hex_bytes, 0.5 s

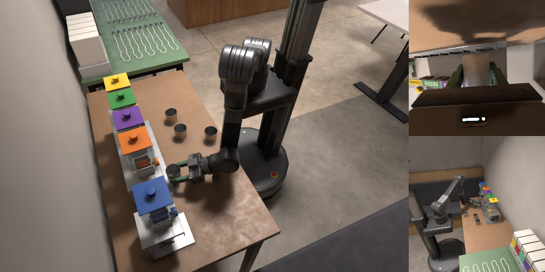R -132 853 540, -94 34 -4, 4 0 -100, 54. Base. Camera 912, -1 76 65, 100 1 0

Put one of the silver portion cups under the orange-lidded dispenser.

8167E68288008008009CC800800800
